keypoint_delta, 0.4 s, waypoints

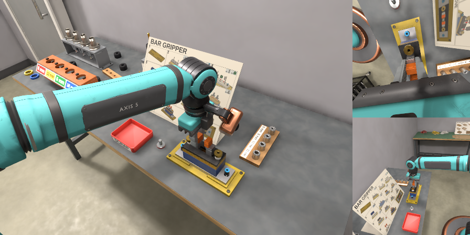R 19 543 478, 0 100 0, 63 0 77, 22. Camera 666, -6 68 73, 100 9 0

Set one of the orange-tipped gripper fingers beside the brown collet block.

R517429503514500518485500483
